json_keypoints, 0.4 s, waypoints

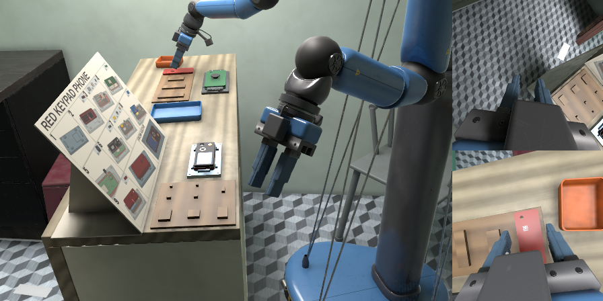R 506 -682 50, 47 -10 -88, -22 -98 -1, 66. L 449 386 172, 50 28 -82, 50 -86 1, 30. Base. Camera 608 967 592, -14 -85 -50, -98 20 -6
{"right": {"points": [449.5, -669.6, 154.7, 515.4, -639.6, 49.8, 496.8, -723.5, 49.4]}, "left": {"points": [389.5, 352.6, 269.9, 462.0, 364.8, 171.8, 436.8, 408.2, 171.4]}, "base": [0.0, 0.0, 0.000]}

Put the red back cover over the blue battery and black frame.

{"right": {"points": [449.8, -669.5, 154.7, 515.7, -639.6, 49.7, 497.1, -723.4, 49.3]}, "left": {"points": [378.4, 441.1, 268.7, 448.0, 465.4, 170.7, 416.1, 504.2, 170.6]}, "base": [0.1, 0.0, 0.000]}
